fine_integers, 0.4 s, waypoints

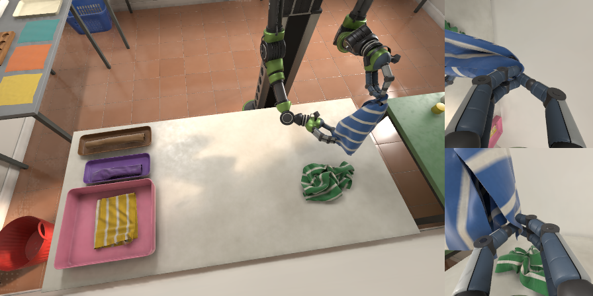R 630 -15 207, 90 38 23, 39 -92 -1, 0, tips 0 -7 146, 12 3 148, -12 3 147. L 609 36 481, 89 1 -45, 45 -5 89, 0, tips 0 5 142, 12 -7 146, -12 -3 144. Base. Camera 1014 -570 1057, -44 5 -90, 15 99 -1
62964,-1478,20730,-17436,-3514,-21909,0,0,-666,14587,1152,277,14767,-1152,301,14726,60881,3550,48073,15846,15193,9806,0,0,468,14241,1151,-711,14582,-1151,-350,14420,0,0,0

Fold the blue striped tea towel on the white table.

62959,-1772,21355,-17276,-3984,-22074,0,0,1258,13631,1152,-1255,14023,-1151,-1273,13955,60914,3689,48049,15801,15281,9849,0,0,-138,13934,1152,84,14254,-1152,-3,14299,-2,-15,0
